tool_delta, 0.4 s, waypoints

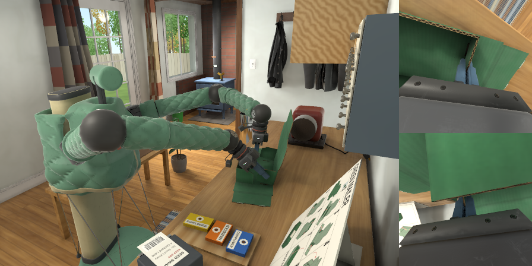R 247 522 925, 72 67 -19, 25 0 97, 3. L 253 540 1157, -8 100 2, 24 0 97, 3. Base. Camera 570, -1 34 94, 100 4 0

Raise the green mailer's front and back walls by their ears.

R524501506499496500501 L499498500500500500502 B500500500
